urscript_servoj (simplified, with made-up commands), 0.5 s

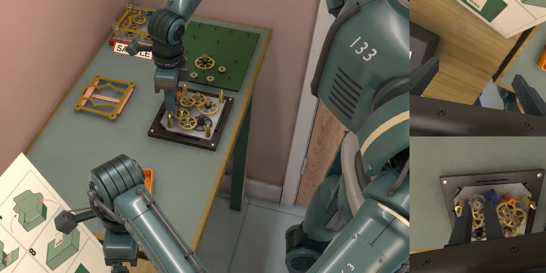R joints 86 52 -114 105 82 -66 61, 421 -249 68, -2 0 -100, -10 -99 0, 18. L joints 57 42 -61 102 67 -100 51, 456 204 137, 0 0 -100, 0 -100 0, 110. Torso joints 502. Base. Camera 331 665 940, 1 -68 -73, -100 -3 1
right: servoj([1.5048, 0.9056, -1.9815, 1.8258, 1.4231, -1.1438, 1.0582])
right: rq_move(213)
left: servoj([0.9877, 0.7398, -1.0602, 1.7798, 1.1747, -1.7378, 0.8961])
left: rq_move(0)
set_torso([0.502])
set_base([0.000, 0.000, 0.0000])

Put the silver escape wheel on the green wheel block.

right: servoj([1.4658, 0.8877, -1.9872, 1.7946, 1.4006, -1.1121, 1.0578])
